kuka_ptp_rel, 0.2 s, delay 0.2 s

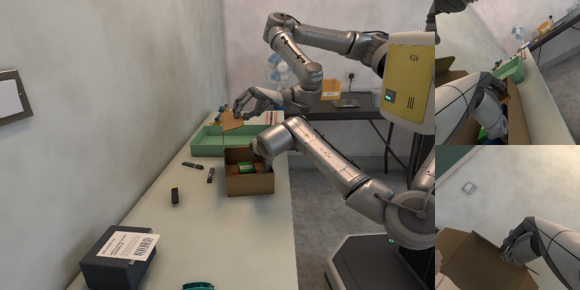R joints 105 33 -98 120 -165 100 -61, 639 12 1012, 76 2 -65, 65 1 76, 2, tips 17 42 135, 25 59 135, 6 61 135, -11 59 131. L joints 36 34 -35 114 76 -62 -24, 566 8 831, 4 -34 -94, -12 93 -34, 93, tips 10 4 133, 25 -106 135, 7 -106 135, -11 -106 131. Torso joints 643. Base. Camera 678 844 1257, 5 -93 -38, -100 -2 -9

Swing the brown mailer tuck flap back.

R: GRIP(0.0)
R: SET_thumb({thumb_x -0.6, thumb_y -0.4, thumb_z 0.9})
R: SET_ring({ring_x 0.0, ring_y -2.4, ring_z -1.2})
